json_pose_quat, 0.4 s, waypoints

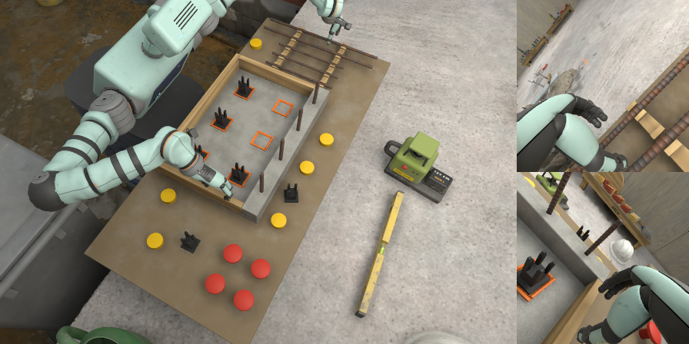R 537 -263 300, -1 1 -100, 100 2 -1, 53, tips 13 6 105, 18 72 106, 3 72 105. L 570 481 259, 0 -11 -99, 0 -99 11, 52, tips 12 -7 104, 18 -72 105, 3 -71 106. Base. Camera 844 -593 1217, -22 41 -88, 88 48 0
{"right": {"position": [0.537, -0.263, 0.300], "rotation": [0.005, -0.701, -0.713, 0.000], "gripper": 0.053, "thumb": [0.013, 0.006, 0.105], "index": [0.018, 0.072, 0.106], "middle": [0.003, 0.072, 0.105]}, "left": {"position": [0.570, 0.481, 0.259], "rotation": [0.055, 0.998, 0.000, -0.001], "gripper": 0.052, "thumb": [0.012, -0.007, 0.104], "index": [0.018, -0.072, 0.105], "middle": [0.003, -0.071, 0.106]}, "base": [0.000, 0.000, 0.000]}

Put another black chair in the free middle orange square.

{"right": {"position": [0.528, -0.408, 0.281], "rotation": [-0.001, -0.692, -0.722, -0.001], "gripper": 0.054, "index": [0.018, 0.073, 0.106]}, "left": {"position": [0.570, 0.481, 0.258]}}
